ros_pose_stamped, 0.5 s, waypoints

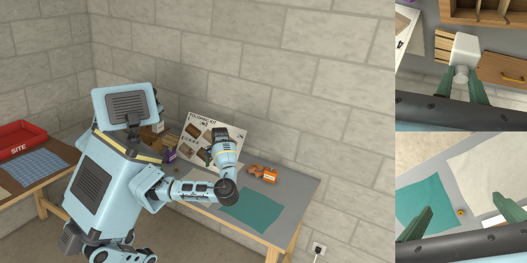R 411 -329 193, 0 0 -100, 1 100 0, 110. L 517 276 216, 34 8 -94, -22 98 0, 26. Base. Camera -644 -1161 1137, 64 60 -48, 70 -71 6
right_pose: {position: {x: 0.4109, y: -0.3293, z: 0.1926}, orientation: {x: 0.004, y: 1.000, z: -0.001, w: 0.002}}
right_gripper: {position: 0.1100}
left_pose: {position: {x: 0.5171, y: 0.2763, z: 0.2162}, orientation: {x: -0.109, y: 0.978, z: 0.021, w: 0.177}}
left_gripper: {position: 0.0260}
base: {forward: 0.0000, left: 0.0000, turn_left: 0.000}

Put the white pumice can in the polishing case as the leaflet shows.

right_pose: {position: {x: 0.4107, y: -0.3293, z: 0.1927}, orientation: {x: 0.004, y: 1.000, z: -0.002, w: 0.002}}
left_pose: {position: {x: 0.4261, y: 0.2352, z: 0.2031}, orientation: {x: -0.190, y: 0.966, z: 0.030, w: 0.172}}
left_gripper: {position: 0.0003}
base: {forward: -0.0001, left: -0.0002, turn_left: 0.000}
